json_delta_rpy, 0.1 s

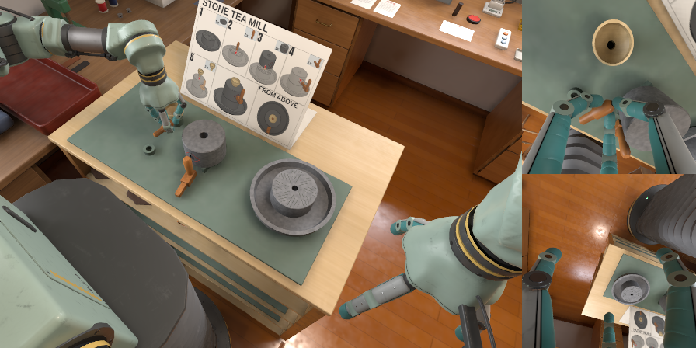R 360 -355 1126, 0 0 -100, 0 100 0, 142, tips 0 -82 147, 71 41 147, -71 41 147. L 468 269 875, 2 -7 -100, 99 -16 3, 17, tips 0 14 145, 17 -9 146, -14 -7 145. Base. Camera 156 -251 1525, 45 30 -84, 63 -77 7

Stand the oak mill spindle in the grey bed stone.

{"left": {"position": {"x": -6.4, "y": -0.7, "z": 6.1}, "rotation": {"roll": -2.5, "pitch": -3.6, "yaw": -1.6}, "grip": 0.02}}
